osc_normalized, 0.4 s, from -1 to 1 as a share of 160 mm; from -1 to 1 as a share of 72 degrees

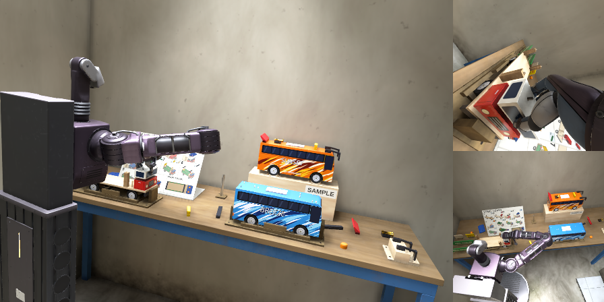R 386 -20 928, 45 21 -87, -20 97 13, 54, tips 13 8 105, 17 78 107, 4 72 106, -11 72 102, -23 73 92. Base. Camera -740 -981 1358, 88 44 -20, 47 -88 11

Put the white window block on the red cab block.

[0.003, 0.001, -0.057, 0.000, 0.000, 0.000, 0.02, -0.010, 0.003, -0.005, 0.000, 0.007, 0.000, 0.000, 0.000, 0.000, 0.000, 0.000, 0.000, 0.000, 0.000, 0.000, 0.000, 0.000, 0.000]
